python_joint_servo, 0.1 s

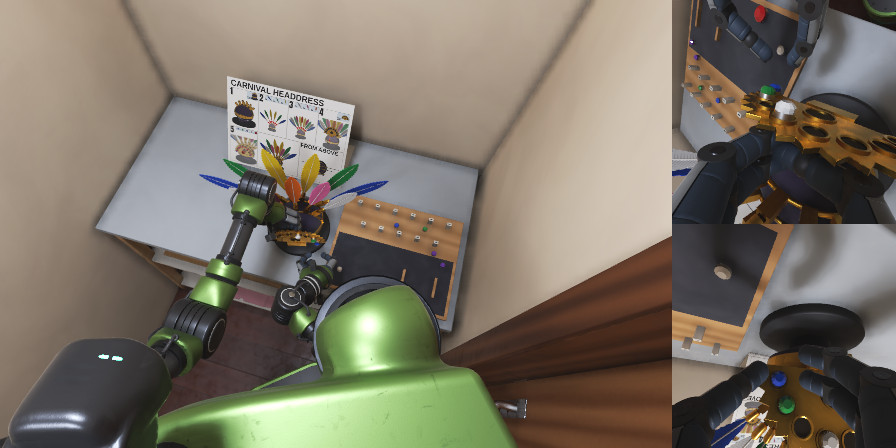R joints -23 -24 112 -64 -87 -37, 426 -259 913, 68 -25 -69, 21 97 -14, 24, tips 0 -21 146, 12 20 146, -12 19 147. L joints -40 38 58 -4 -98 -69, 520 -234 966, -20 -54 -82, 25 78 -57, 0, tips 0 -1 139, 12 1 144, -12 1 144. Torso joints 723. Base. Camera 33 -152 2022, 39 -17 -91, -39 -92 0
right.servo_j([-0.397, -0.414, 1.952, -1.119, -1.514, -0.643])
right.gripper.move(0.024)
right.move_thumb(0.000, -0.021, 0.146)
right.move_index(0.012, 0.020, 0.146)
right.move_middle(-0.012, 0.019, 0.147)
left.servo_j([-0.696, 0.665, 1.007, -0.075, -1.717, -1.207])
left.gripper.move(0.000)
left.move_thumb(0.000, -0.001, 0.139)
left.move_index(0.012, 0.001, 0.144)
left.move_middle(-0.012, 0.001, 0.144)
torso.move(0.723)
base.move(0.000, 0.000, 0.000)

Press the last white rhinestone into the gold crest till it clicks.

right.servo_j([-0.144, -0.344, 1.986, -0.853, -1.509, -1.089])
right.move_index(0.012, 0.021, 0.146)
right.move_middle(-0.012, 0.020, 0.147)
left.move_thumb(0.000, -0.011, 0.132)
left.move_index(0.012, 0.013, 0.138)
left.move_middle(-0.012, 0.012, 0.138)
